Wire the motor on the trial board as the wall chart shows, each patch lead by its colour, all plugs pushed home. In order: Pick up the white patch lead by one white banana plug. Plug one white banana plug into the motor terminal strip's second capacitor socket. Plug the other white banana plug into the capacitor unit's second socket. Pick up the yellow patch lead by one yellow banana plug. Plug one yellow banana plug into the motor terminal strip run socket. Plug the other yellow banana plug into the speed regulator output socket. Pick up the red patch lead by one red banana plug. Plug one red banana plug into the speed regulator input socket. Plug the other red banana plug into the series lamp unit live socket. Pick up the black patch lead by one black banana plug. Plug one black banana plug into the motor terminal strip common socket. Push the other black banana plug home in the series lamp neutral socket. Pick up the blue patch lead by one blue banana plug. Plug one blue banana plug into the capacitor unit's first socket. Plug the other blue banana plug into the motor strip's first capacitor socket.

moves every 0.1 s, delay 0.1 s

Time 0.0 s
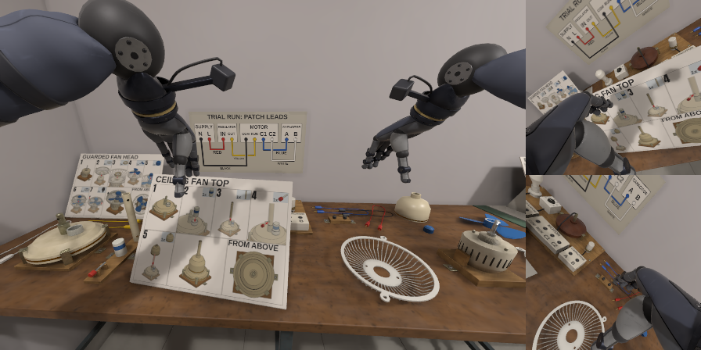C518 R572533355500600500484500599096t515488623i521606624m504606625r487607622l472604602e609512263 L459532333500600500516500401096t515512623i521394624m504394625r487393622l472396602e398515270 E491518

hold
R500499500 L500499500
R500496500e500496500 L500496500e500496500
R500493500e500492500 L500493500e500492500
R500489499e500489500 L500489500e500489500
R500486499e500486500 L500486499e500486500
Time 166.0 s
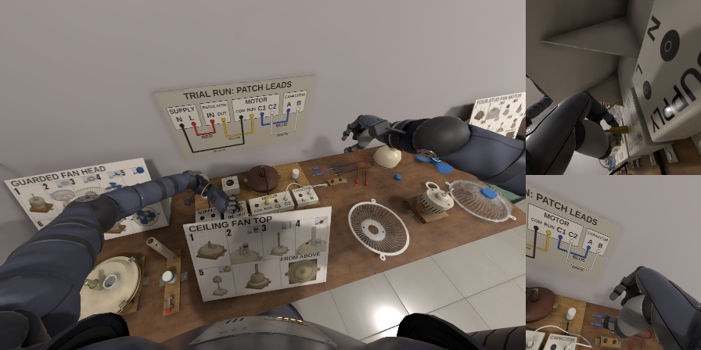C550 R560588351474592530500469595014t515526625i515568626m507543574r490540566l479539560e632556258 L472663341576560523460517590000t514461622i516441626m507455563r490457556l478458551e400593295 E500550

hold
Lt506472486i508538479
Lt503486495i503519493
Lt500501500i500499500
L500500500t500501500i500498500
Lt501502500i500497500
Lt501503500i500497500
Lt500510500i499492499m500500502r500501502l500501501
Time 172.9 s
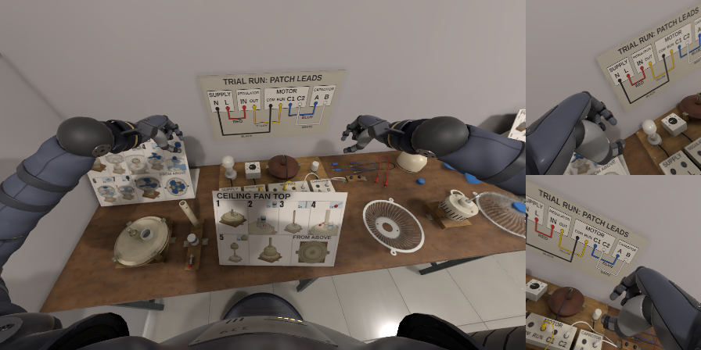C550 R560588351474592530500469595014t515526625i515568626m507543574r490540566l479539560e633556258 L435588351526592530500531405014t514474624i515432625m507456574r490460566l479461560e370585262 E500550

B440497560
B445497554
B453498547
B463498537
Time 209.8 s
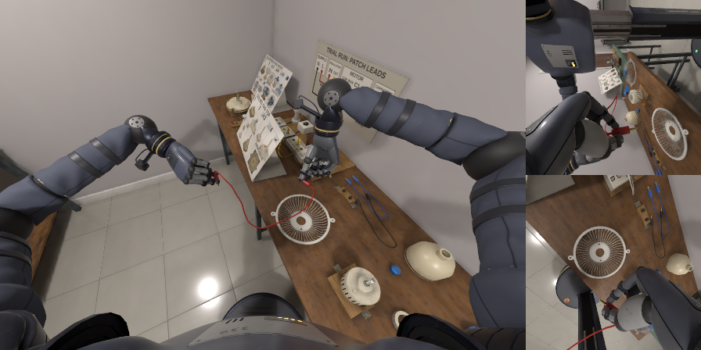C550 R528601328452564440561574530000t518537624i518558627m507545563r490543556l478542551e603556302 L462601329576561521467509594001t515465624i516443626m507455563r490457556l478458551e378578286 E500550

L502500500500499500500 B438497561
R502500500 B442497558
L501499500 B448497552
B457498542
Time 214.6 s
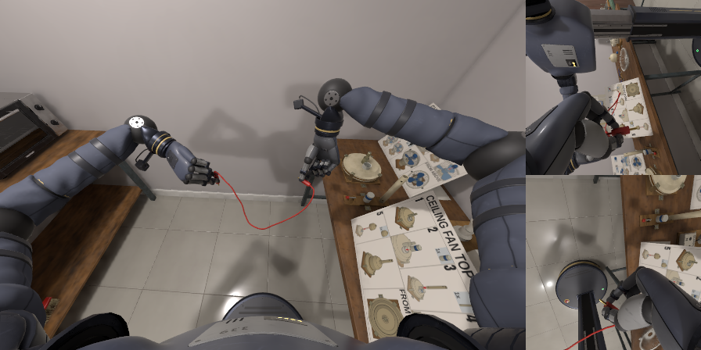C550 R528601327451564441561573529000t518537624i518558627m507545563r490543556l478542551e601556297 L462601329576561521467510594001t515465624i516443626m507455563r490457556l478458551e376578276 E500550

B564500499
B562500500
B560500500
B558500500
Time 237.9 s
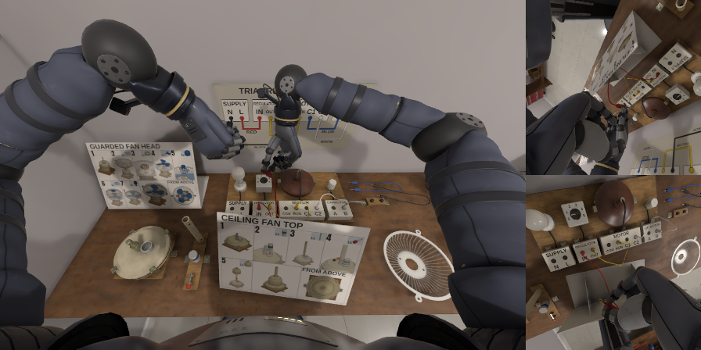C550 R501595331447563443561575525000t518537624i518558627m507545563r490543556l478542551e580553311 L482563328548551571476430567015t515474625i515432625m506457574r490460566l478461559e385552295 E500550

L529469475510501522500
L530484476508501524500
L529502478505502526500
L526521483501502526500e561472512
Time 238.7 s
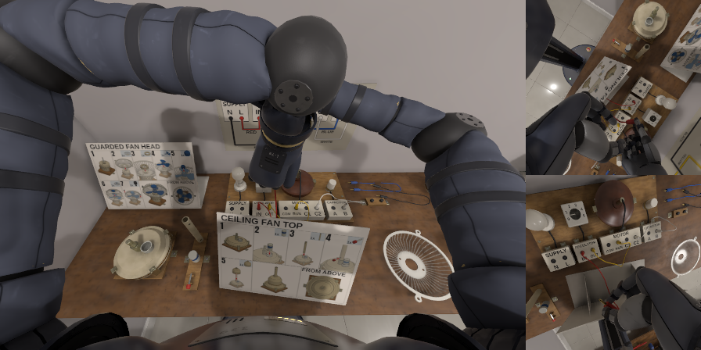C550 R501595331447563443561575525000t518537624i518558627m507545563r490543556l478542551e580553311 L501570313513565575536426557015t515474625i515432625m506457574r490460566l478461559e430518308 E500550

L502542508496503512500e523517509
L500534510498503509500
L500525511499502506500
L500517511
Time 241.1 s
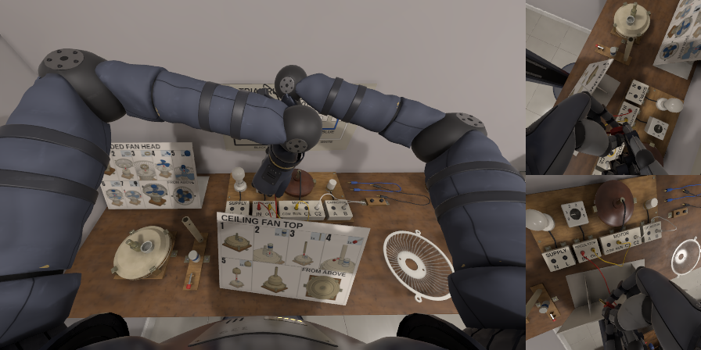C550 R501595331447563443561575525000t518537624i518558627m507545563r490543556l478542551e581553311 L501595326515573567553437557001t515464625i516441625m506456574r490460565l479461559e435531313 E500550

Lm500500497r500500497
Lm500500497r500500497l500500498
Lm500500497l500500498
Lm500500497r500500497l500499498
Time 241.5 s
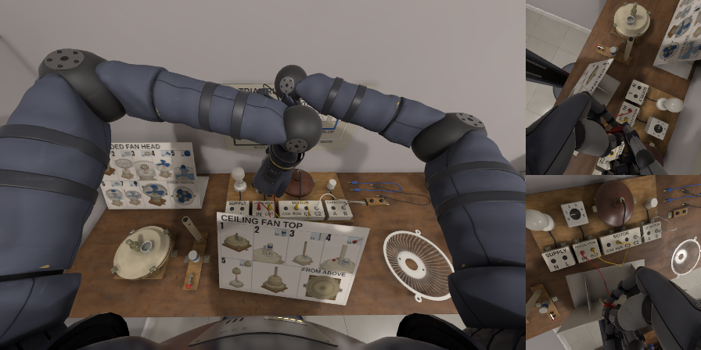C550 R501595331447563443561575525000t518537624i518558627m507545563r490543556l478542551e580553311 L501595326515573567553437557000t515463624i517441625m507456570r490460562l479460556e435531313 E500550

Rt501519493i501480493 L500499500
Lm500500497r500499497l500499498
hold
Lm500500497r500499498l500499498
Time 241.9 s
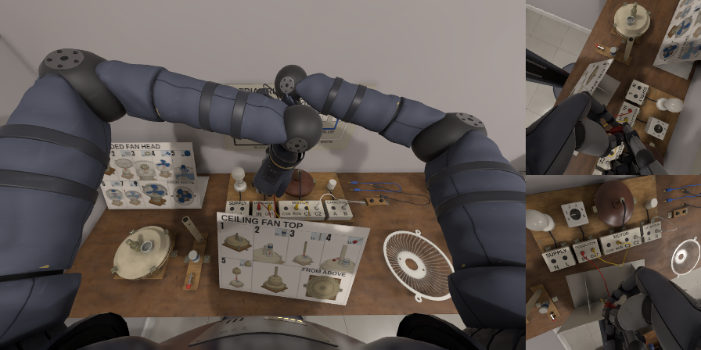C550 R501595331447563444561575525000t518537624i516558627m507545563r490543556l478542551e580553311 L501595326515573567553437557000t515463624i517441625m507456567r490460559l478459553e435531313 E500550

hold
Rt501515494i502484494 Lm500499497r500499499l500499498
Rt501506498i501494498
Rt500499500i500501500
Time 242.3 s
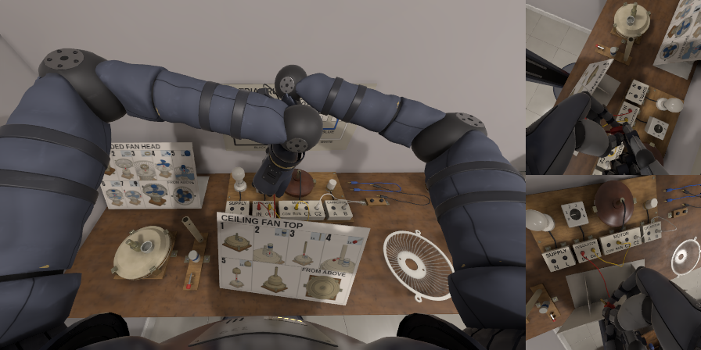C550 R501595331447563444561575525000t517537624i516558627m507545563r490543556l478542551e580553311 L501595326515573567553437557000t515463624i517441625m507455563r490459557l478458551e435531313 E500550

Rt500498500i500502500 Lr499499499
Rt500497500i500503500
Rt500497500i500504500
Rt499489500i499510499m500500503r500499502l500499501
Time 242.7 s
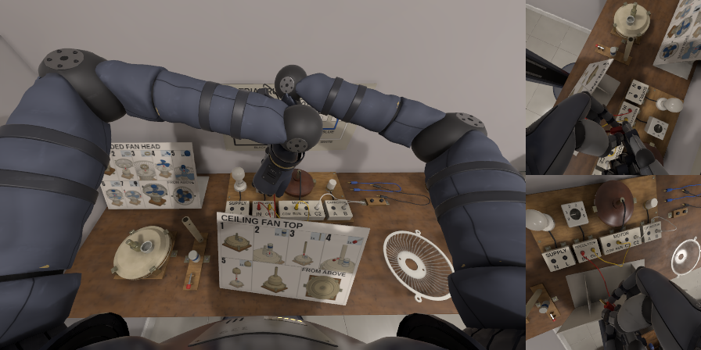C550 R501595331447563443561575525005t518533625i516561627m507545563r490543556l478542551e580553311 L501595326515573567553437557000t515463624i517441626m507455563r490458556l478458551e435531313 E500550

Rt498492500i499507499m500499506r500498506l501498505
Rt498496500i499504499m500499504r500498504l501499504
Rm500499506r500499507l501499506
R500499501i500499500m499499505r500499505
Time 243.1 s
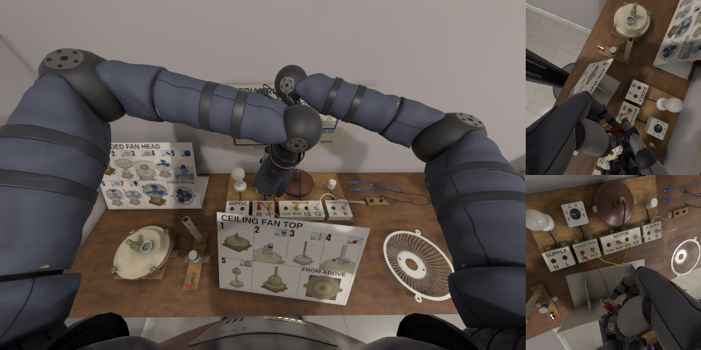C550 R501595331447563443561575525016t516526625i515568626m507544568r490541560l478540555e580553311 L501595326515573567553437557000t515463624i517441626m507455563r490458556l478458551e435531313 E500550

R503495507502499500500m499500505r500499505l500499504 L500501500499500499500
R507490516504497500500r500500502l500500502 L501502500498499498500
R508487528508493500500 L503505501497496496500
R506487537513489501500m500500501 L505508503496495493500
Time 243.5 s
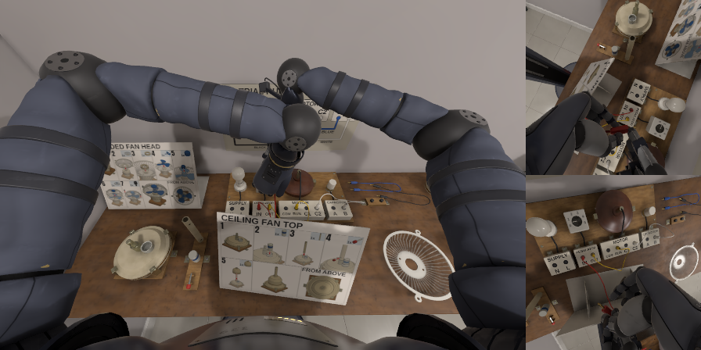C550 R503592336449565444560574531015t515526625i515568626m506544573r490540566l478539559e580552311 L502595326515574566551437559000t515463624i517441626m507455563r490458556l478458551e434532313 E500550

R503490542517486502500 L506511506494494491500t502485495i502517493r500499500
R502492544519483502500 L507513507493492491500
R503494542521482502500 L507515507493491490500
R504495538522483503500 L507516508493492489500e491518502
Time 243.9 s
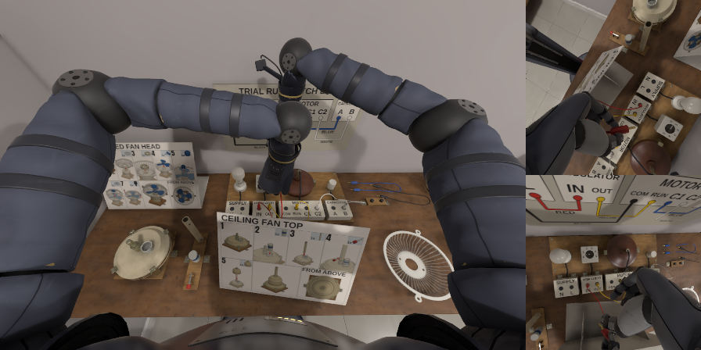C550 R505589355459577452548563561014t515526625i515568626m506543574r490541566l478539559e576548312 L505601328518578561535437570000t515463624i516441625m507455563r490457556l478458551e432538314 E500550

R507495534522483503500 L506517509492492489500e488518501
R509495530522483502500e515498495 L505518509492491488500e487520500
R512496526523483502500e521501493 L503519510492490487500
R516495522523484503500e528505490 L501520512491489486500
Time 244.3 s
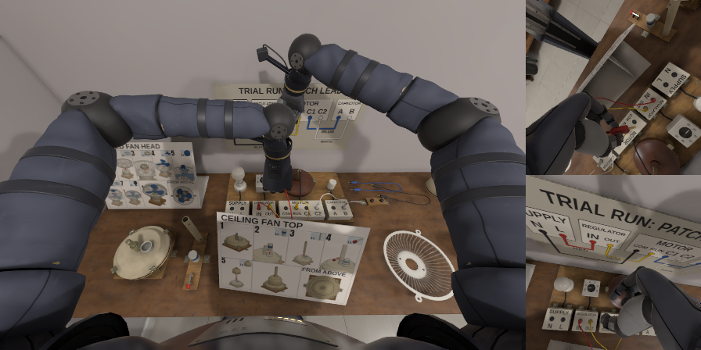C550 R509587370467589469527540588014t515526625i515568626m506543574r490541566l478539559e579547311 L508608332524581554514442580000t515464624i516442625m507455563r490457556l478458551e427546315 E500550

R522495516523484503500e536508485 L498522513490488485500
R527495510523484502500 L496524513490487484500
R534495502522486502500 L491527514490487482500
R540494494521488501500 L486529514490486481500
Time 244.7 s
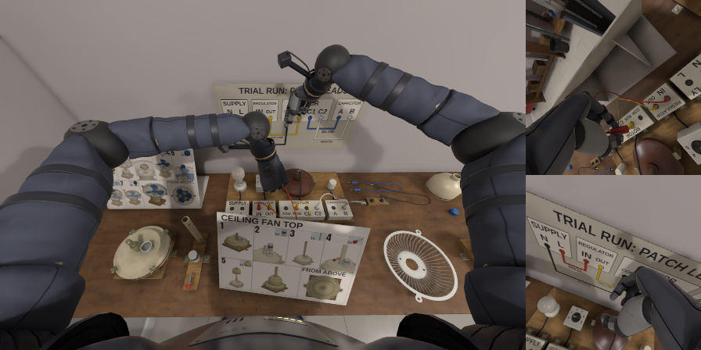C550 R519585377469595493502508600014t515526625i515568626m506543574r490541566l478539559e593550305 L507619337533582547486455588000t516464624i516442625m507455563r490457556l478458551e419558313 E500550

R545494485519491501500 L479530512490485481500
R547496477516495500500e549507455 L474530509491486481500
R546498471512498499500e544503452 L469530507492487481500
R543500467509501499500 L466529504493488482500
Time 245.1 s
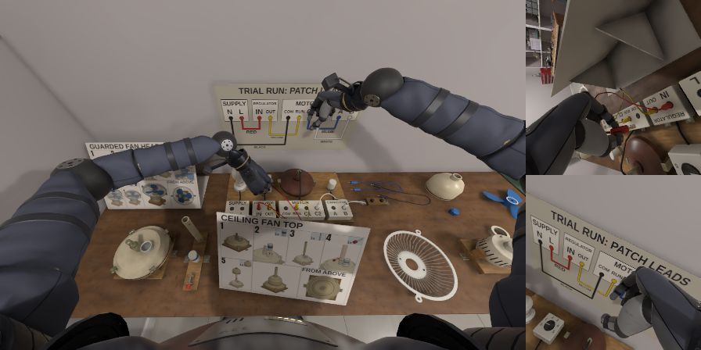C550 R539583370468594516491481598014t515526625i515568626m506543574r490541566l478539559e615554288 L498632342547577543457477587000t516464624i516442625m507455563r490457556l478458551e403575305 E500550

R539504465506504499500 L462530500494490484500e469527465
R535507465504506498500 L460531496494491485500e473524464
R527508470503506498500 L465532494496492487500e479524466
R518509477502506499500 L471531494497494489500e487522473
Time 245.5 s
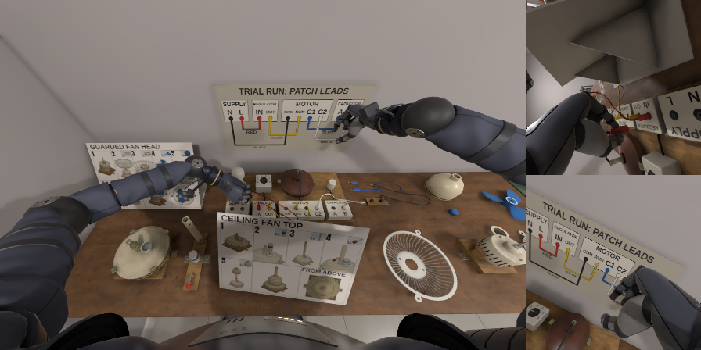C550 R556585356472592527497471596014t515526625i515568626m506543574r490541566l478539559e629555267 L481645342557569544441498580000t516464624i516442625m507455563r490457556l478458551e390588290 E500550

R510507487501504499500 L481526496498496492500e495517482
R505505495 L490521498498497495500
R502503499500500500500 L497513499
hold
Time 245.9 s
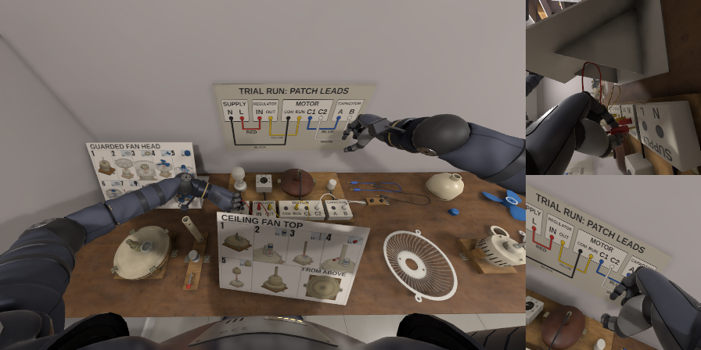C550 R560587351474592530501470595014t515526625i515568626m506543574r490541566l478539559e632556258 L475655341562564546436507577000t516464624i516442625m507455563r490457556l478458551e387596281 E500550

hold
hold
hold
L500501500
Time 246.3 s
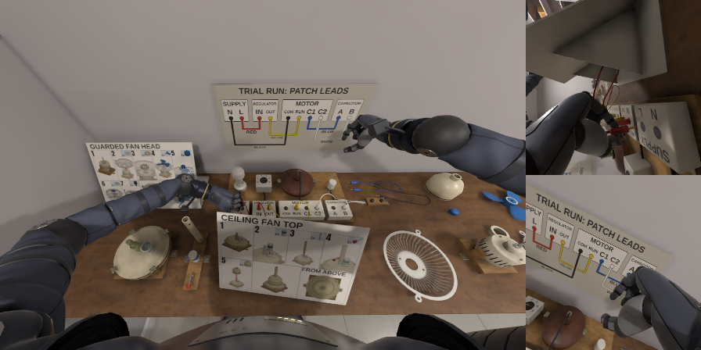C550 R560587351474592530501469595014t515526625i515568626m506543574r490541566l478539559e632556258 L475656341562564546436507577000t516464624i516442625m507455563r490457556l478458551e387596281 E500550

L500503501
L500506501
L500507500
L500507500
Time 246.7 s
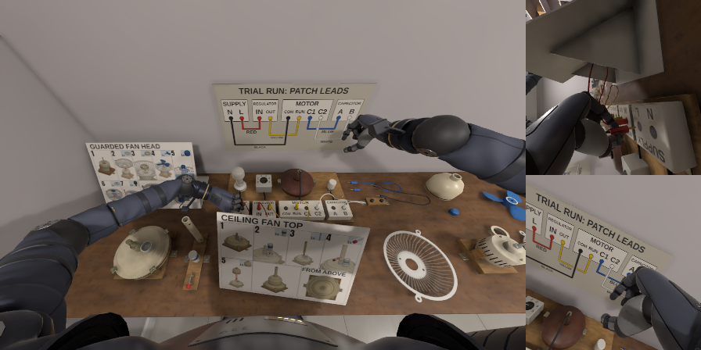C550 R560587351474592530501469595014t515526625i515568626m506543574r490541566l478539559e632556258 L475658341562564546436507577000t516464624i516442625m507455563r490457556l478458551e388597281 E500550

L500506500
L500505500
L500504500
hold
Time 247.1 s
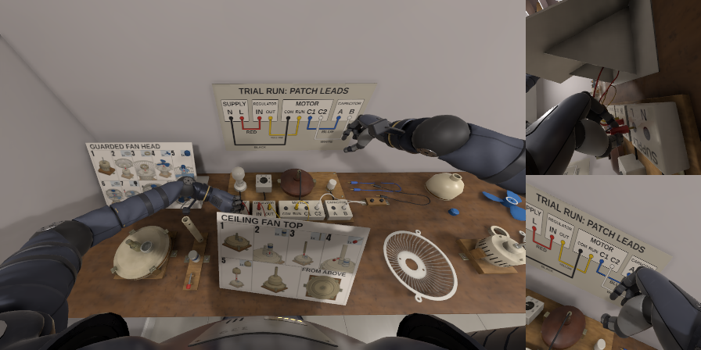C550 R560587351474592530501469595014t515526625i515568626m506543574r490541566l478539559e632556258 L475660341562564546436507577000t515464624i516442625m507455563r490457556l478458551e389598281 E500550

L500502499
hold
hold
hold
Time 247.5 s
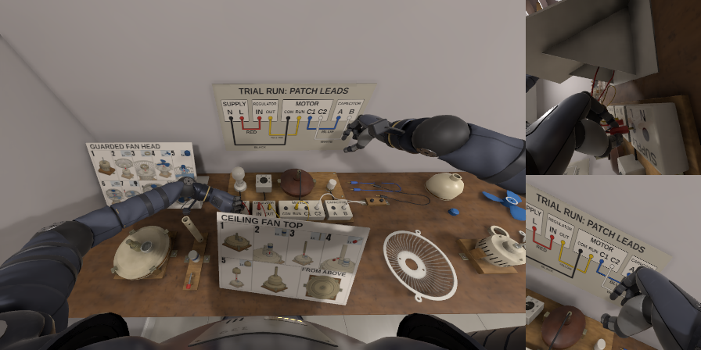C550 R560587351474592530501469595014t515526625i515568626m506543574r490541566l478539559e632556258 L475660341562564546436507577000t515463624i516442625m507455563r490457556l478458551e389599281 E500550

hold
L500503501t503477490i504524489m500500501l500500501
L499507502t505465482i507534481
L498509502t506463480i507536478
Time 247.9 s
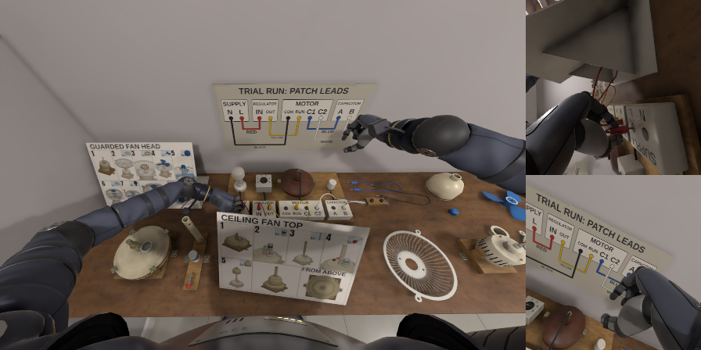C550 R560587351474592530501469595014t515526625i515568626m506543574r490541566l478539559e632556258 L475661341562564546436507577000t515463624i517441625m507455563r490457556l478458551e389599281 E500550

L497508503i506537478l501500500
L497507504m500500499
L498508504499500500500t507465481
L499508504
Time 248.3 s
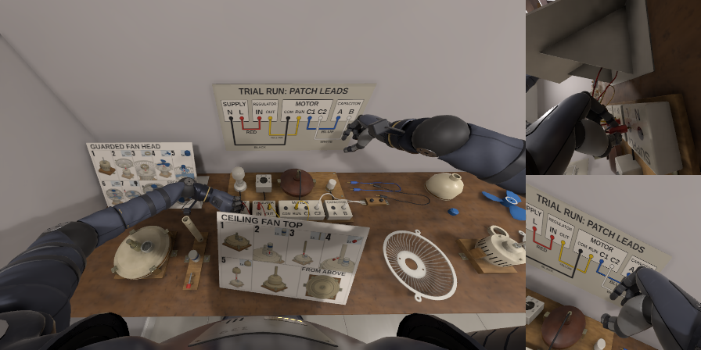C550 R560587351474592530501469595014t515526625i515568626m506543574r490541566l478539559e632556259 L474662342563564545437508577000t514461623i516441625m507455563r490457556l478458551e390600282 E500550

L498508503499499500500
L497508501
L496508500
L495508501499500501500
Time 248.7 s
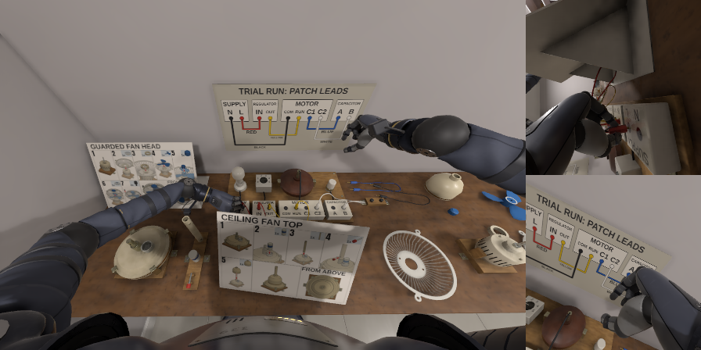C550 R560587351474592530501469595014t515526625i515568626m506543574r490541566l478539559e632556259 L474663342563563545436509577000t514461623i516441625m507455563r490457556l478458551e391601282 E500550

L495508503498500500500
L496508505
L498508505499499500500t508467483
L499508505
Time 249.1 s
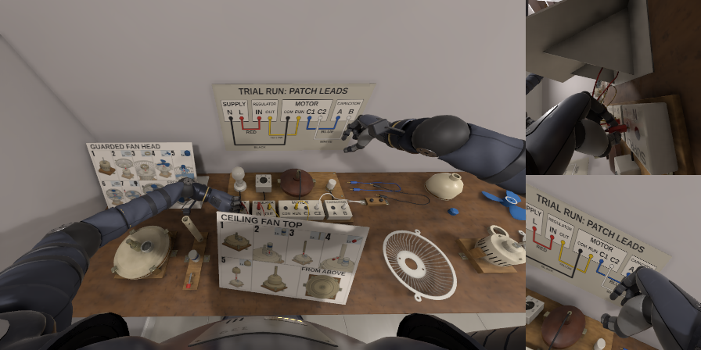C550 R560587351474592530501469595014t515526625i515568626m506543574r490541566l478539559e632556259 L473663343564563543437512577000t514459623i515439625m507455563r490457556l478458551e391601282 E500550

L500508503499500501500
L501508502499500501500t508470484
L502509500499499500500
L501509498i509541476
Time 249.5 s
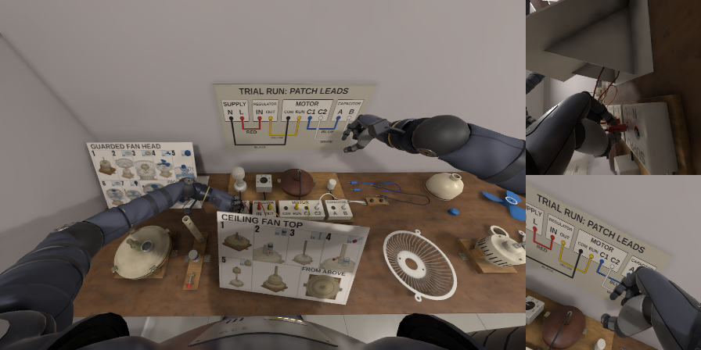C550 R560587351474592530501469595014t515526625i515568626m506543574r490541566l478539559e632556259 L474663343565563543437513576000t514459623i515439626m507455563r490457556l478458551e393602283 E500550

L500508498499500501500t506467481i508539478
L499506499
L497506500
L497507501
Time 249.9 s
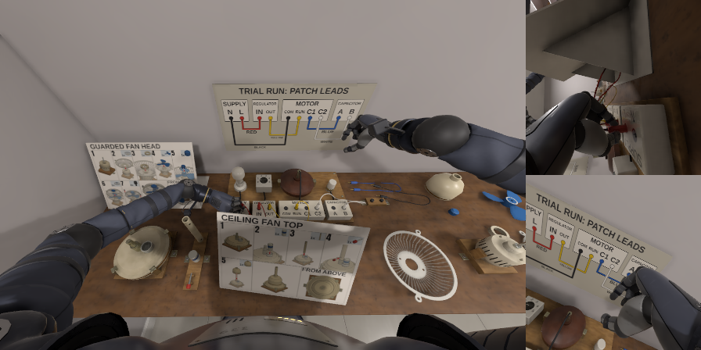C550 R560587351474592530501469595014t515526625i515568626m506543574r490541566l478539559e632556258 L474664342565563543437514576000t513459623i515439626m507455562r490457556l478458551e392602281 E500550

L499508502
hold
hold
hold
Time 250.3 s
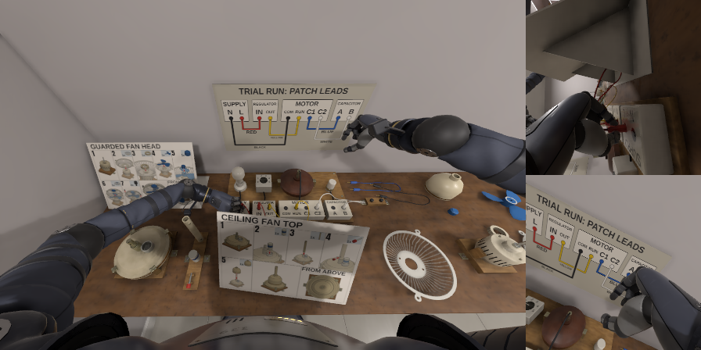C550 R560587351474592530501469595014t515526625i515568626m506543574r490541566l478539559e632556259 L474664342565563542437514576000t513458622i515438626m507455562r490457556l478458551e393602282 E500550

hold
L500501501500500500500
hold
hold
hold
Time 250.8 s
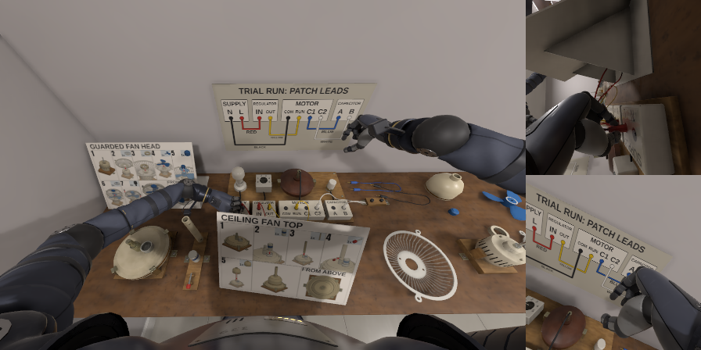C550 R560587351474592530501469595014t515526625i515568626m506543574r490541566l478539559e632556258 L474664342566563542437515576000t514458622i516438626m507455562r490457556l478458551e393602281 E500550

L500500500500500500500
hold
hold
hold
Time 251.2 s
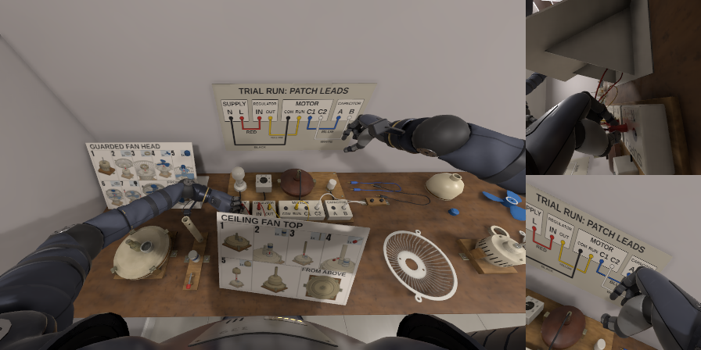C550 R560587351474592530501469595014t515526625i515568626m506543574r490541566l478539559e632556258 L474664342566563542437515576000t514459623i516438626m507455562r490457556l478458551e393602281 E500550

hold
Lt504481492i504524491
Lt500498499i500502499
Lt500501500i499499500
Lt499502500i498498500
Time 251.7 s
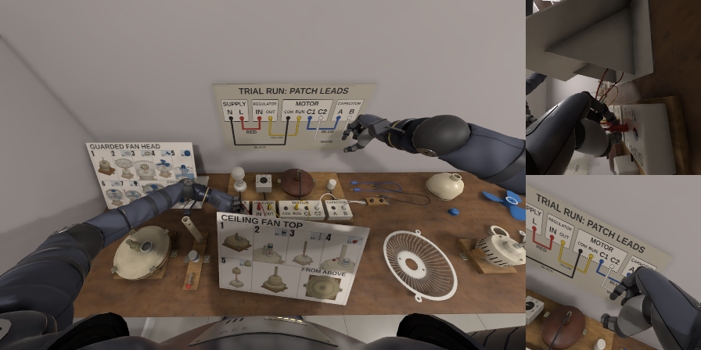C550 R560587351474592530501469595014t515526625i515568626m506543574r490541566l478539559e632556258 L474663342566563542437515576000t515460623i517437626m507455562r490457556l478458551e393602281 E500550

Lt500503500i499497500
Lt500510500i499494499m500500502r500501502l500501501
Lt500511501i499494499m500501506r500502503l500502503
Lt501509501i500498499r500503504l501502506
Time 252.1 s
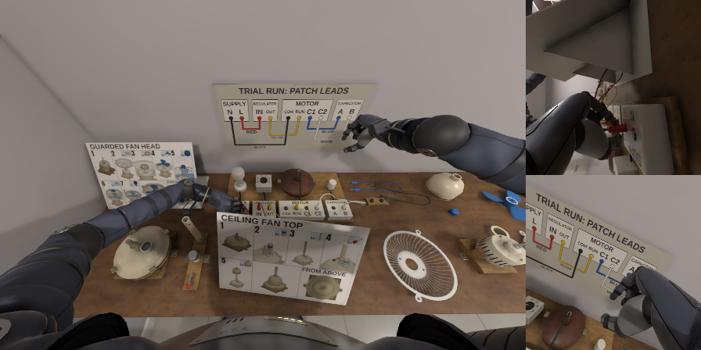C550 R560587351474592530501469595014t515526625i515568626m506543574r490541566l478539559e632556258 L474664342566563542437515576008t514466623i515432625m507455564r490458557l478458552e393602281 E500550

Li500502500m500500506r500501506l500501504
Lm500500506l500500503
L498500498500500501500r500500504l500500502
L493500494499499503500t500501500
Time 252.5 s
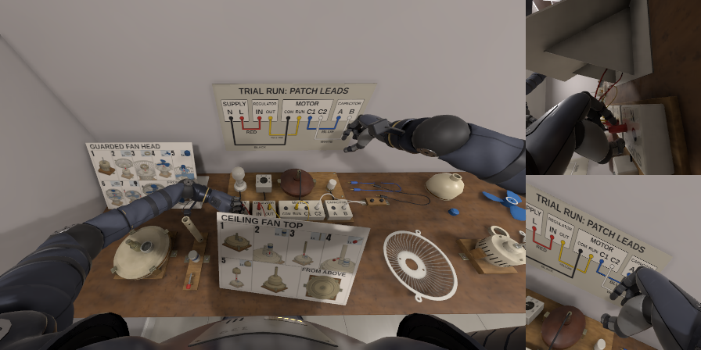C550 R560587351474592530501469595014t515526625i515568626m506543574r490541566l478539559e632556258 L474664342566563542437515576014t515473624i515432625m507456572r490459563l478460557e393602281 E500550

L488496490498499503500m499500502r500500502
L484490486497499502500l501500501
L481487484497499501500
L479488483499500500500
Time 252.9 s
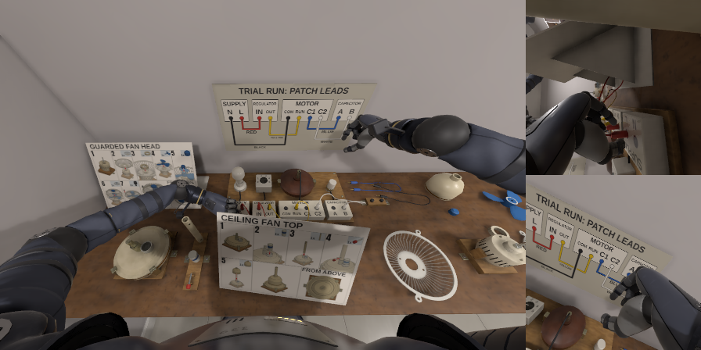C550 R560587351474592530501469595014t515526625i515568626m506543574r490541566l478539559e632556258 L468661337562567541435515575014t515474624i515433625m506456574r490460566l479460559e387599278 E500550

L478491483501501499500l500501501
L478493483502501498500
L481494485502501498500
L485495487502501499500
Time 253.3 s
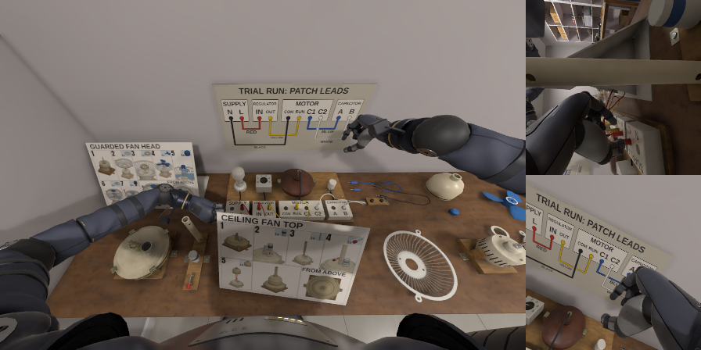C550 R560587351474592530501469595014t515526625i515568626m506543574r490541566l478539559e632556258 L458657329563565542436514575014t515474624i515433625m506456574r490460566l479461560e378595270 E500550

L490497492e493499488
L496499497e498502494
Le500501499
hold
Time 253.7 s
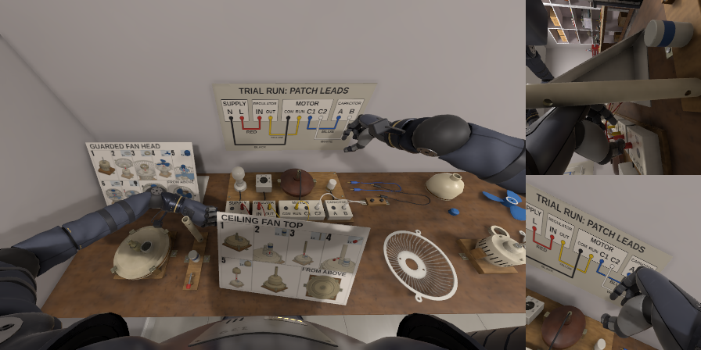C550 R560587351474592530501469595014t515526625i515568626m506543574r490541566l478539559e632556258 L455656327564564542436514576014t515474624i515433625m506456574r490460566l478461560e375594265 E500550

L500500500
L501497503500499500500
L502490511498496501500
L503483521497492503500
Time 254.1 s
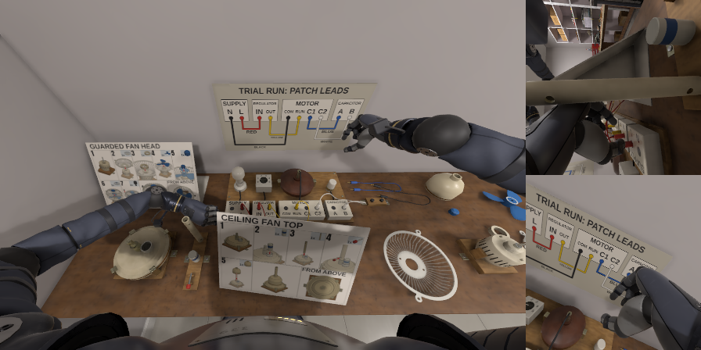C550 R560587351474592530501469595014t515526625i515568626m506543574r490541566l478539559e632556258 L455655328563565543435514575014t515474624i515433625m506456574r490460566l478461560e375594265 E500550

L503478529496488506500
L502474533495483508500
L499471534496478508500e494478510
L497471532498475507500
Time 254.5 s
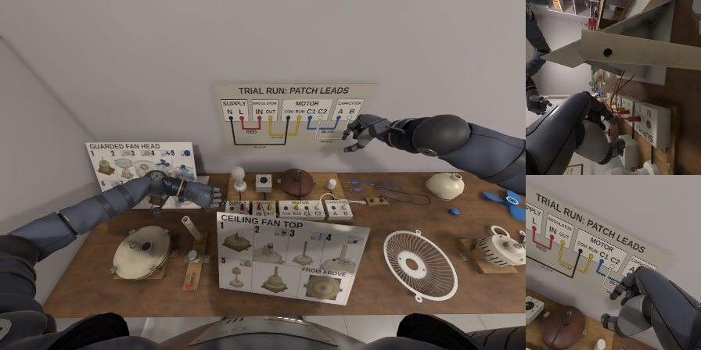C550 R560587351474592530501469595014t515526625i515568626m506543574r490541566l478539559e632556258 L455645341547573550420511558014t515474624i515433625m506456574r490460566l478461560e375590270 E500550

L495473529499473504500
L494475525499472500500
L493476521499473497500
L494477516500475495500
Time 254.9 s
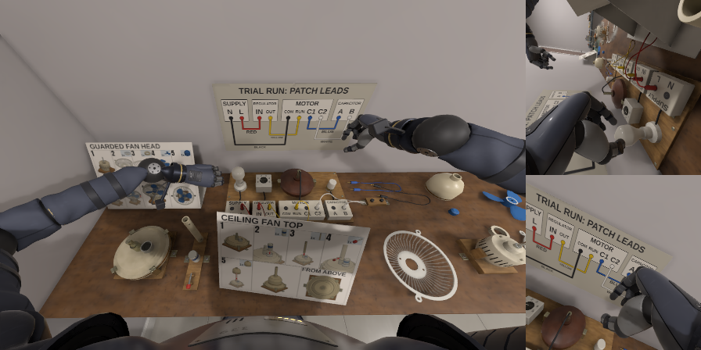C550 R560587351474592530501469595014t515526625i515568626m506543574r490541566l478539559e632556258 L452634354520576562403509521014t515474624i515433625m506456574r490460566l478461560e372581272 E500550

L494480512500477493500
L495482508499479492500
L494484506498482492500e497501493
L494484505498484492500
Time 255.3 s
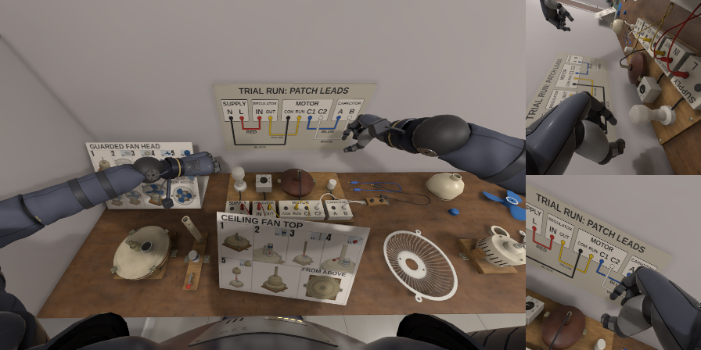C550 R560587351474592530501469595014t515526625i515568626m506543574r490541566l478539559e632556258 L449625359507575566402519488014t515474624i515433625m506456574r490460566l478461560e369574271 E500550

L494485503498484491500
L493483503498482489500
L492480502497480487500
L491477500495479485500
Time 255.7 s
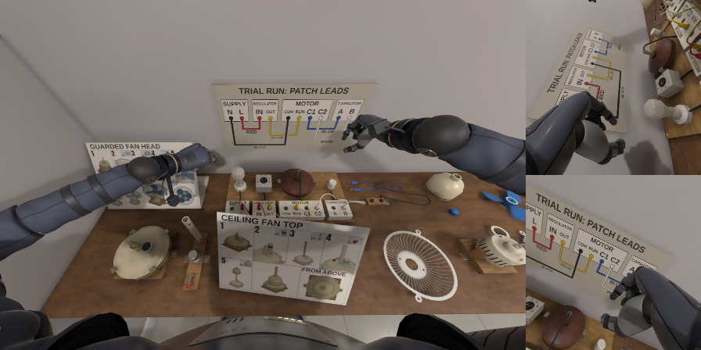C550 R560587351474592530501470595014t515526625i515568626m506543574r490541566l478539559e632556258 L446618361501577564413532463014t515474624i515433625m506456574r490460566l478461560e369579266 E500550

L490476499494479484500
L490476497493480484500
L491476496492481483500
L490476494491481483500
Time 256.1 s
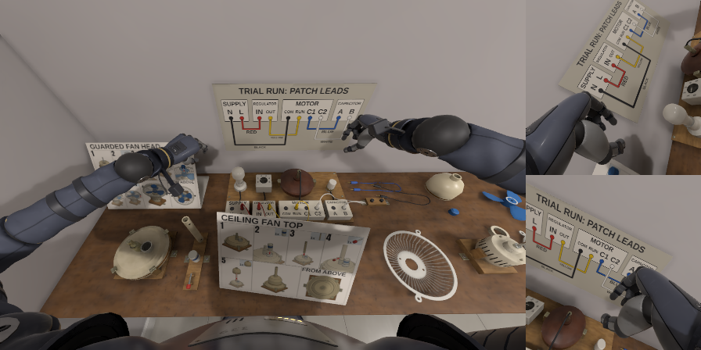C550 R560587351474592530501470595014t515526625i515568626m506543574r490541566l478539559e632556258 L442607360502583556438545436014t515474624i515433625m506456574r490460566l478461560e369584262 E500550

L490476493490482482500
L490475492489483482500
L491475491487484483500
L491476491487485484500
